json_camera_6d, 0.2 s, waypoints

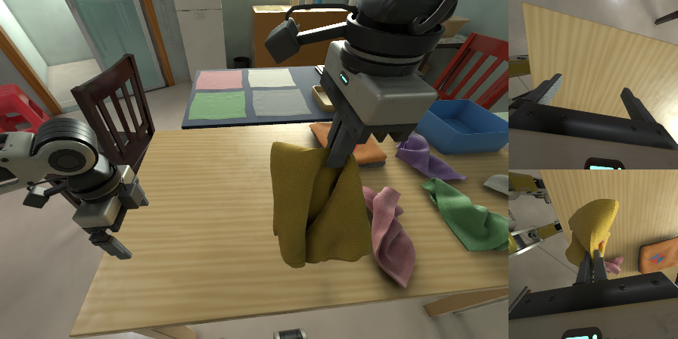R 108 -19 274, -1 64 77, -9 -76 64, 4. L -249 115 421, 0 70 72, -9 -71 70, 109. Base. Head -6 46. Camera 1233, 0 -70 -72
{"right": {"position": [0.108, -0.019, 0.274], "rotation": [-0.996, 0.066, -0.061, -0.090, -0.764, 0.639], "gripper": 0.004}, "left": {"position": [-0.249, 0.115, 0.421], "rotation": [-0.996, 0.061, -0.064, -0.088, -0.713, 0.696], "gripper": 0.109}, "base": [0.000, 0.000, 0.000], "head": [-0.101, 0.798]}

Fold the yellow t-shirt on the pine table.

{"right": {"position": [0.094, 0.001, 0.269], "rotation": [-0.996, 0.064, -0.065, -0.091, -0.735, 0.672], "gripper": 0.000}, "left": {"position": [-0.249, 0.115, 0.421], "rotation": [-0.996, 0.062, -0.064, -0.088, -0.713, 0.696], "gripper": 0.109}, "base": [0.000, 0.000, 0.000], "head": [-0.102, 0.798]}
